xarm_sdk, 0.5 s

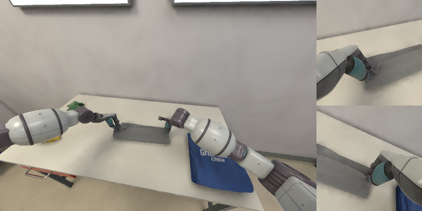R 640 17 879, -14 21 -97, 99 -1 -14, 0, tips 21 49 154, 31 63 155, 3 60 154. L 621 382 870, -13 -42 -90, -99 2 14, 0, tips 19 -49 153, 30 -64 155, 4 -62 155. Base. Head 8 40. Camera 165 12 1509, 76 11 -64, 14 -99 0
right.set_servo_cartesian([639.6, 17.1, 879.3, -171.5, -11.9, 87.6])
right.set_gripper_position(0)
right.move_thumb(21.1, 48.7, 154.1)
right.move_index(30.7, 63.4, 155.2)
right.move_middle(3.5, 59.7, 154.0)
left.set_servo_cartesian([620.6, 382.3, 870.0, 171.3, -24.7, -87.3])
left.set_gripper_position(0)
left.move_thumb(18.9, -48.9, 153.4)
left.move_index(29.8, -63.7, 155.2)
left.move_middle(4.5, -62.1, 154.8)
base.move(0.0, 0.0, 0.0)
head.move(7.9, 40.0)

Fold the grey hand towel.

right.set_servo_cartesian([647.3, 15.9, 873.4, -170.1, -11.9, 87.3])
right.set_gripper_position(2)
right.move_thumb(26.2, 87.8, 135.8)
right.move_index(28.2, 36.9, 142.6)
right.move_middle(6.6, 48.3, 147.6)
left.set_servo_cartesian([628.3, 381.9, 865.0, 170.3, -24.8, -86.8])
left.move_thumb(26.5, -86.0, 136.1)
left.move_index(28.2, -36.4, 142.2)
left.move_middle(6.7, -50.3, 147.8)
base.move(0.0, -0.1, 0.0)
